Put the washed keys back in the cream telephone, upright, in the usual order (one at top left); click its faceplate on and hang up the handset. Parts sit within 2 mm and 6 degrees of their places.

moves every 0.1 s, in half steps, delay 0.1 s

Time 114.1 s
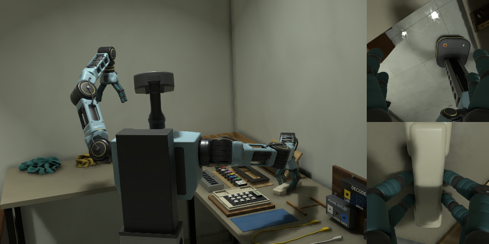C514 R614707759500600500431500573034t518475631i519525631m481525631r481475631e587647686 L407597784500600500598500479112t519566631i519434631m481434631r481566631e390579719

Rt500515495i500476491m500476491r500523491
hold
hold
Rr500522492
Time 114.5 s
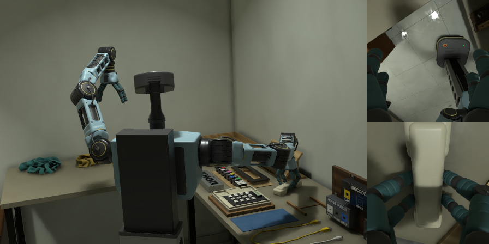C514 R614707759500600500431500573032t518476630i519524631m481524631r481476630e587647686 L408597784500600500598500479112t519566631i519434631m481434631r481566631e390579719

hold
R497496497
hold
hold
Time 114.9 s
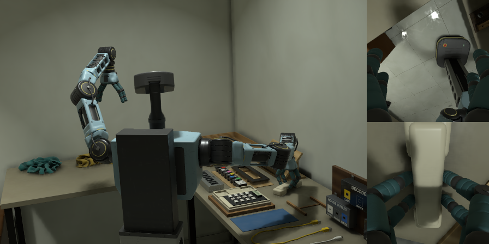C514 R614707759500600500431500573032t518476630i519524631m481524631r481476630e587647686 L408597784500600500598500479112t519566631i519434631m481434631r481566631e390579719

hold
R497480499
R497460497
R488426497500502500500
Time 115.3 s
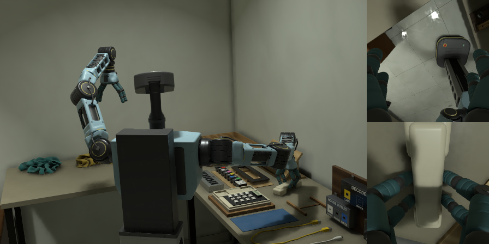C514 R614705759500600500431500573032t518476630i519524631m481524631r481476630e588647686 L408597784500600500598500479112t519566631i519434631m481434631r481566631e390579719

R470404491500506500500
R432408483500514500500e520472470
R394430471500520500500
R362460463500526500500
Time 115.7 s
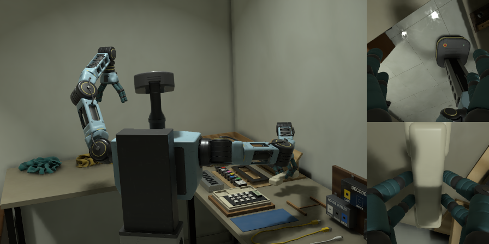C514 R605691757501600501436500577032t518476630i519524631m481524631r481476630e591643681 L408597784500600500598500479112t519566631i519434631m481434631r481566631e390579719

R348480458498528501500
R340492457498530501500
R339498458499530503500
R339500458499532503500
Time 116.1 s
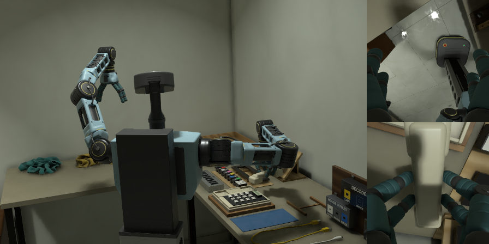C514 R581689751502600501449500586032t518476630i519524631m481524631r481476630e593643676 L407597784500600500598500479112t519566631i519434631m481434631r481566631e390579719

R340502457499532503500
R348508460499530503500
R362516463499526503500e486518528
R399526471499518503500
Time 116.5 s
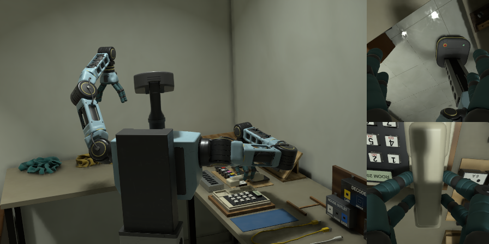C514 R556690745502600501464500593032t518476630i519524631m481524631r481476630e591646678 L407597784500600500598500479112t519566631i519434631m481434631r481566631e390579719

R436532482499512503500
R467526490
hold
hold
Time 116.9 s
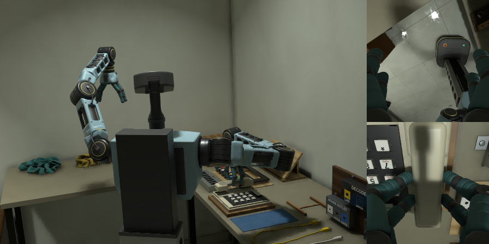C514 R548694743501600500469500595032t518476630i519524631m481524631r481476630e590648680 L407598784500600500598500479112t519566631i519434631m481434631r481566631e390579719

hold
hold
hold
hold
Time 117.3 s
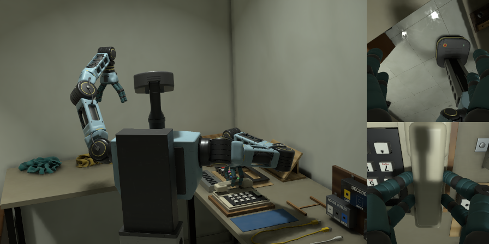C514 R548694743501600500469500595032t518476630i519524631m481524631r481476630e590648680 L407598784500600500598500479112t519566631i519434631m481434631r481566631e390579719

hold
R501500497
hold
hold
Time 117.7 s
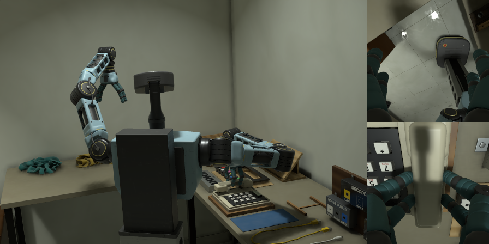C514 R548695743501600500469500595032t518476630i519524631m481524631r481476630e590648679 L407598784500600500598500479112t519566631i519434631m481434631r481566631e390579719

hold
R504504498
R506510499501498502500
R506516499
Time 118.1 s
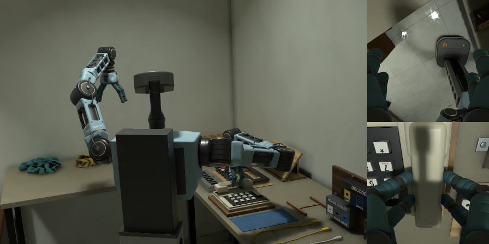C514 R549695743500600500469500595032t518476630i519524631m481524631r481476630e590649679 L407598784500600500598500479112t519566631i519434631m481434631r481566631e390579719

R502518499
R499518498
R499514498
R499510498
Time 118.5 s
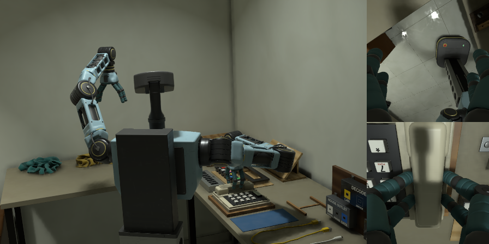C514 R549699743500600500469500595032t518476630i519524631m481524631r481476630e590649678 L407598784500600500598500479112t519566631i519434631m481434631r481566631e390579719

R499506498
hold
hold
hold
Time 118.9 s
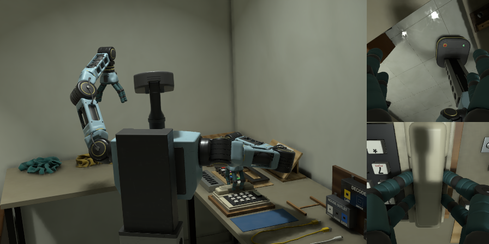C514 R549700743500600500469500595032t518476630i519524631m481524631r481476630e590650678 L407598784500600500598500479112t519566631i519434631m481434631r481566631e390579719

R499500498t500510497i500482494m500482494r500517495
Rt500504499i500494498m500494498r500506498
Rt500499500i500501500m500501500r500499500
Rt500497500i500503500m500503500r500497500
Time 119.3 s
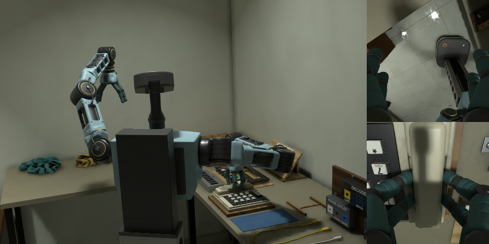C514 R549700743500600500469500595034t518475630i519526631m481525631r481475631e590650678 L407598784500600500598500479112t519566631i519434631m481434631r481566631e390579719

Rt500495500i500505500m500505500r500495500
Rt500493500i500506500m500507500r500494500
Rt500495500m500505500
Ri500503500
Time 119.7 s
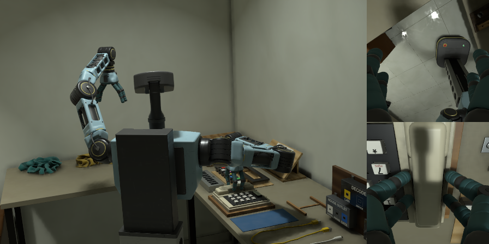C514 R549700743500600500469500595046t518469630i519531631m481531631r481469631e590650678 L407598784500600500598500479112t519566631i519434631m481434631r481566631e390579719

R499496498
R499484498t500500501
R501464497
R499432494501500502500
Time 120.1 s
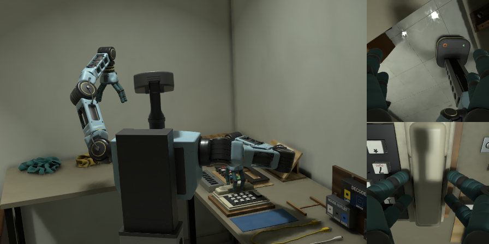C514 R549698743500600500469500595048t518468631i519532631m481532631r481468631e590649678 L407598784500600500598500479112t519566631i519434631m481434631r481566631e390579719

R501404487498500505500t500494500i500506500m500506500r500494500
R499382468495500513500t500482500i500518501m500518500r500482501
R500372448490500524500t500471500i500529501m500529500r500471501
R500374435489500531500t500472500i500529500m500529500r500471500
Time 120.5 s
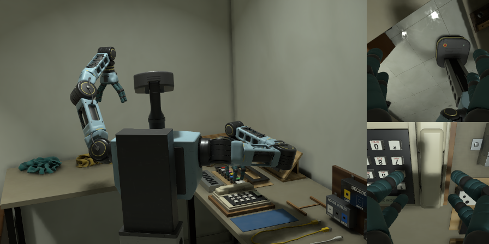C514 R549683740496600499469499595068t518457632i519541632m481541632r481459632e591646678 L407598784500600500598500479112t519566631i519434631m481434631r481566631e390579719

R501386430487500531500t500482499
R501410441489500526500
R500436454492500521500
R500464474
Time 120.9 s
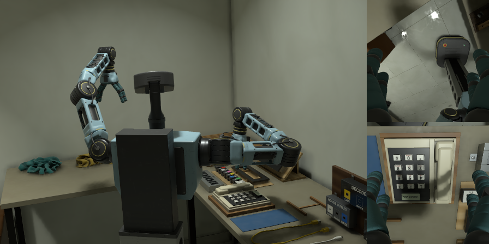C514 R549665729479597494469499595111t518434631i519566631m481566631r481434631e595639671 L407597784500600500598500479112t519566631i519434631m481434631r481566631e390579719

R498482486
hold
hold
hold
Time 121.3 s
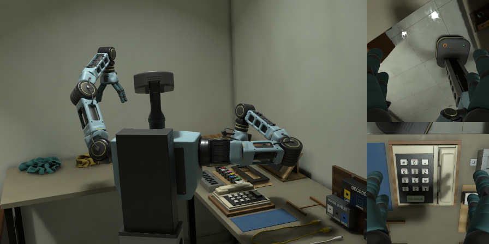C514 R548663728476597492469500595111t518434631i519566631m481566631r481434631e595638669 L407598784500600500598500479112t519566631i519434631m481434631r481566631e390579719

hold
hold
hold
hold
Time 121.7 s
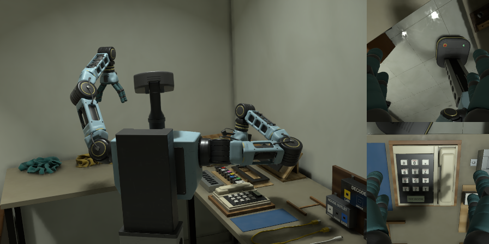C514 R548663728476597492469500595111t518434631i519566631m481566631r481434631e595638669 L407597784500600500598500479112t519566631i519434631m481434631r481566631e390579719

hold
hold
hold
hold
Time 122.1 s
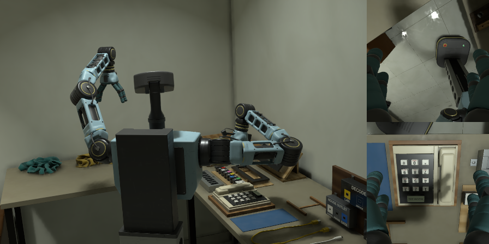C514 R548663728476597492469500595111t518434631i519566631m481566631r481434631e595638670 L407598784500600500598500479112t519566631i519434631m481434631r481566631e390579719

hold
hold
hold
hold
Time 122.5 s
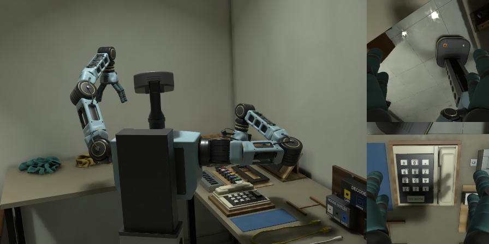C514 R548663728476597492469500595111t518434631i519566631m481566631r481434631e595638670 L407598784500600500598500479112t519566631i519434631m481434631r481566631e390579719

done
